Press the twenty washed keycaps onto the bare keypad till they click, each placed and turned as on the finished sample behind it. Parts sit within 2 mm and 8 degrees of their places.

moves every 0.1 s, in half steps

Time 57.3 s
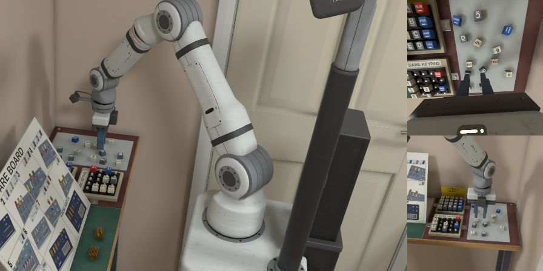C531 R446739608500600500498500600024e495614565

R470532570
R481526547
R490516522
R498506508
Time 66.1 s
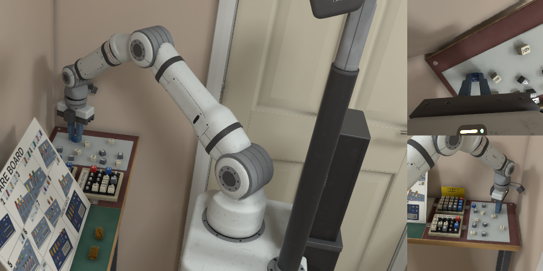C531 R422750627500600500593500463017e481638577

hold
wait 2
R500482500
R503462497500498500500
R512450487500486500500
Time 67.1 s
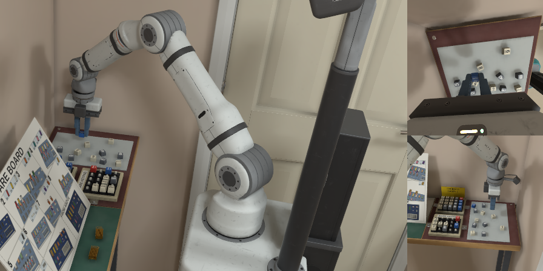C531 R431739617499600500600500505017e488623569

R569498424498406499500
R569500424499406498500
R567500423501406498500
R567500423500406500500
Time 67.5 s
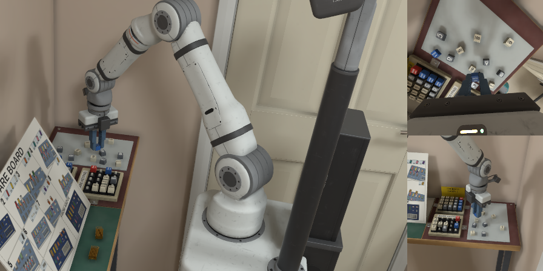C531 R446738600500600500572500569017e496611560

R567500425500408500500
R561500430501416498500
R553502438501426498500
R537506456498446499500
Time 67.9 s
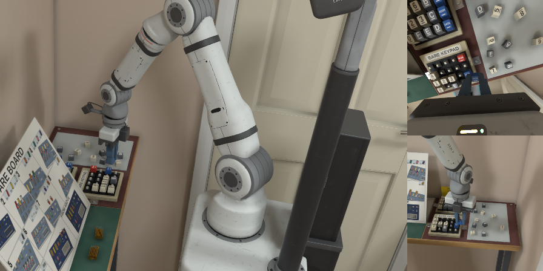C531 R459739584500600501517499599017e503604552

R524510475498468499500
R511508489500484500500
hold
hold
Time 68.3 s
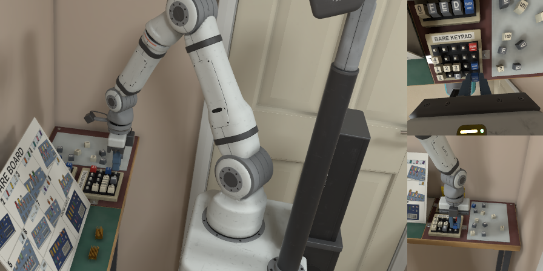C531 R462740581500600500501500600017e503603551

hold
R499510502
R500518500
R500518500
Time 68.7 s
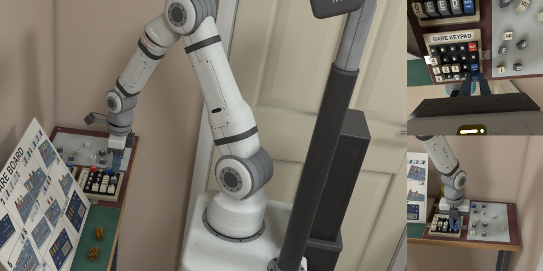C531 R462742581500600500501500600017e502604552

R500516500500498500500
R500516500
R500516500
R500516500
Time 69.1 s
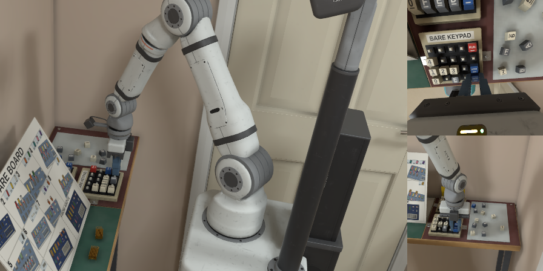C531 R462745581500600500500500600017e500605553

hold
R500508500
R500500500
R500498500
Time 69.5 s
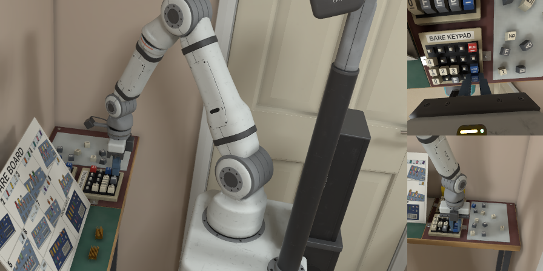C531 R462745581500600500500500600017e501605553

R500496500
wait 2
R500496500500500500510
R500496500500500500504
R500488500
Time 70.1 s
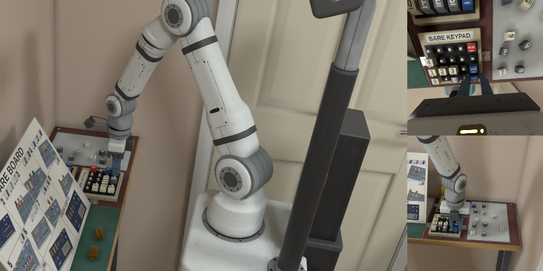C531 R462745582500600500500500600025e501605554

R500474492
R501474519500494500503
R500492560500480500500
R498512581498472499500
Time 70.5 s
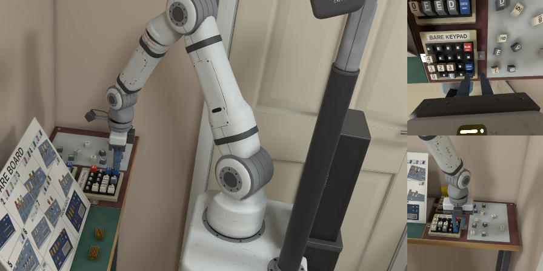C531 R462741587500600500493500600024e503604554

R497526578500472500500
R499524554500480500500
R499512525
hold
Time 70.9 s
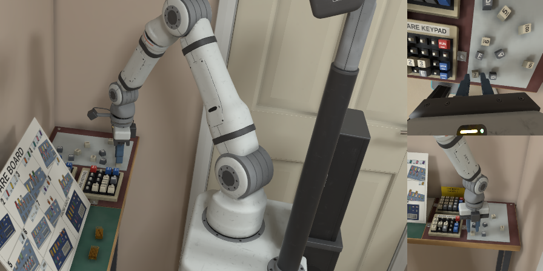C531 R462745599500600499479501598024e501610563

hold
hold
hold
R501510498
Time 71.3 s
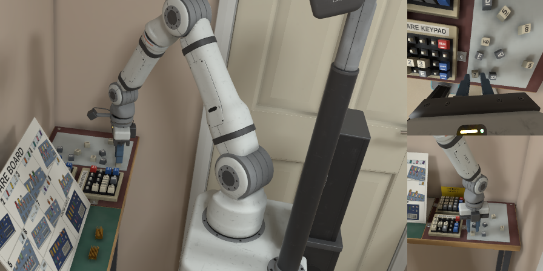C531 R462745599500600500479500598024e501609563

R501522498500498500500
R500522500
R500516500
R502508501
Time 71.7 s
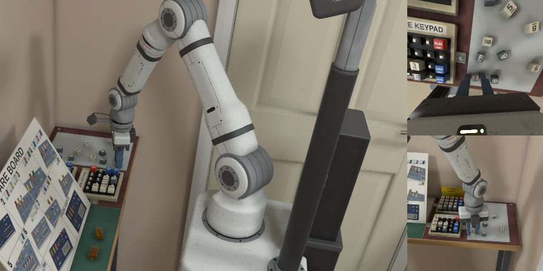C531 R462749599500600499478501598024e499612564

R500504500
hold
R500500500
R500498500500500500476
hold
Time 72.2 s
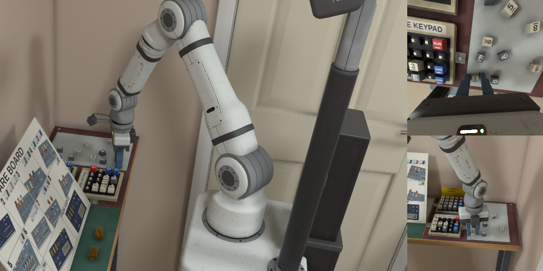C531 R462750599500600499478501598024e499612565

R500500500
hold
hold
hold
R502482501
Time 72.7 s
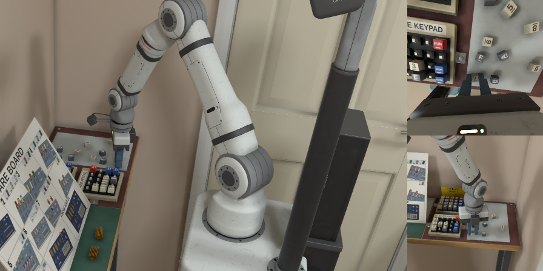C531 R462749599500600499478500598017e499612565

R501462498
R494450484500502500500
R486452463501506498500
R471468432501512498500
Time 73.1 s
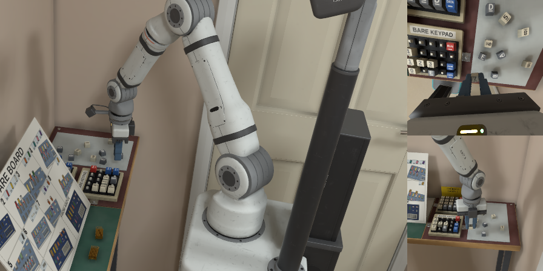C531 R460740595500600500480500598017e502606558

R460488406500516500500
R455498394499516502500
R456500396499516502500
R461500402498516499500
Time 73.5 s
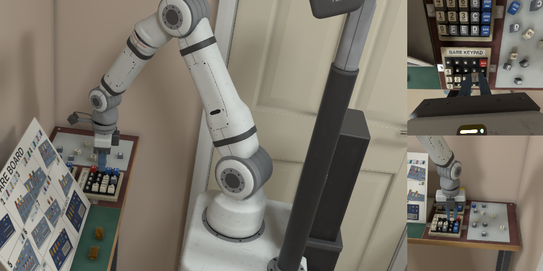C531 R451738573500600501492499600017e499604546

R464500413498516499500
R474506439498512501500
R485512465498506501500
R494510484
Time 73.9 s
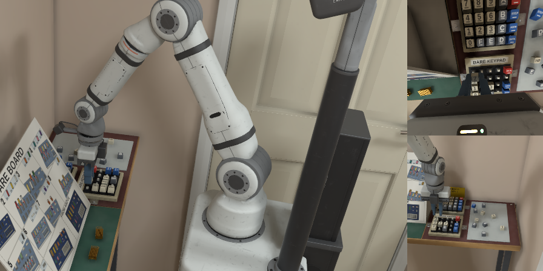C531 R446740559500600500501500600017e495604540

hold
hold
hold
R499508502500498500500
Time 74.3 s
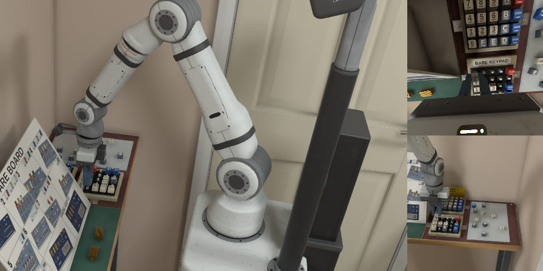C531 R445740559500600499501501600017e494604540

R498518499500496500500
R498518499
R500516500
R502516501
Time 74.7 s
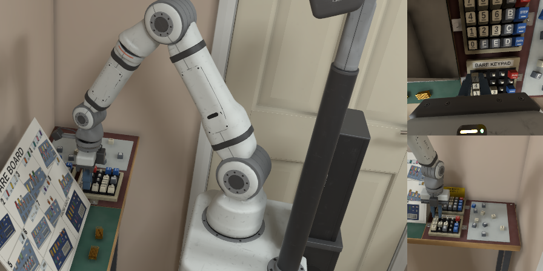C531 R445744559500600499499501600017e492606541

R500516500
R500516500
R500516500
R500508500
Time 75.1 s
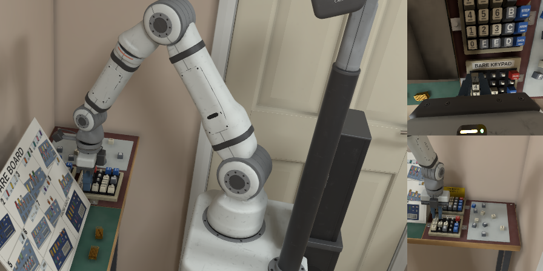C531 R445745559500600500499500600017e491607541

R500500500
R500498500
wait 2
R500498500500500500510
R500498500500500500504
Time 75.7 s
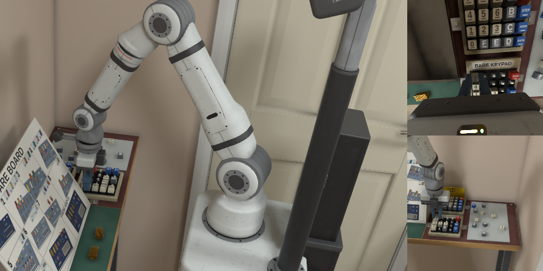C531 R445745559500600499500501600017e491607541

hold
hold
R501490504
R502474501
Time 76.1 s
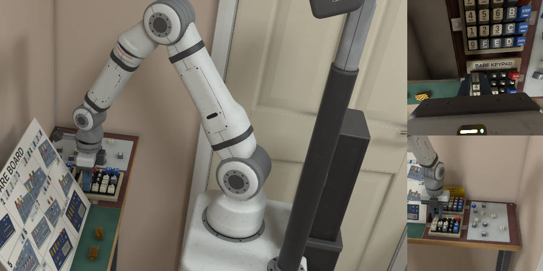C531 R445744559500600499499501600021e492606541

R498466508502500501503
R486474519
R469486537
R452496561
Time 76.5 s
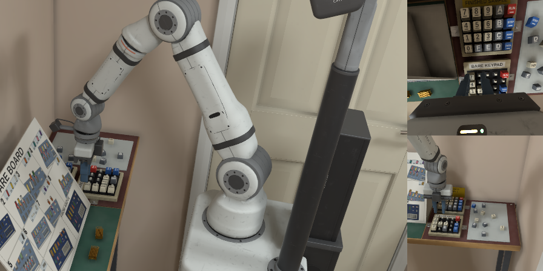C531 R442738563500600500499500600024e494605542

R442500575
R438500580
R438500580
R438502580
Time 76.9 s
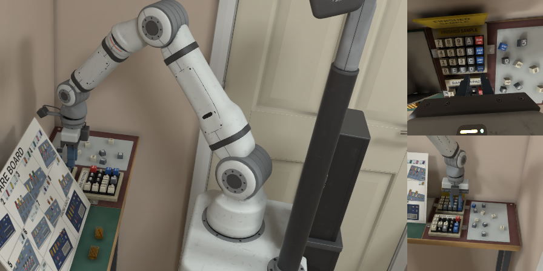C531 R429738580500600500499500600024e487613550

R442512575500512500500
R448526568500536500500
R458530555502548501500
R471524536502548501500
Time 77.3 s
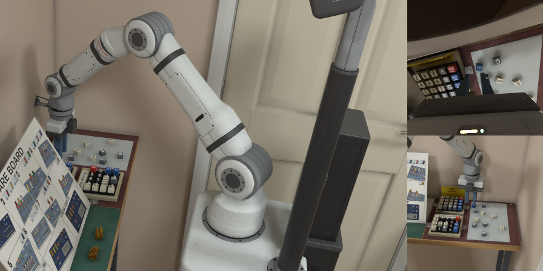C531 R417743595501600499521500598024e479625559

R485514517502534501500
R494506507501516502500
hold
R502500501500500500500
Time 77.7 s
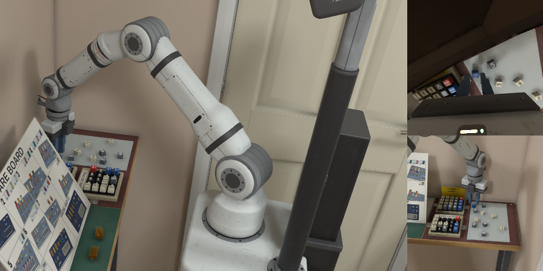C531 R415745597500600500537500593024e478627560

hold
hold
R501510498
R501520498500498500500
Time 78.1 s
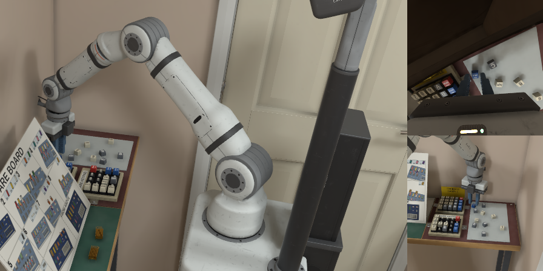C531 R415747597500600500536500593024e477628561

R500522500
R500516500
R500508500
R500504500
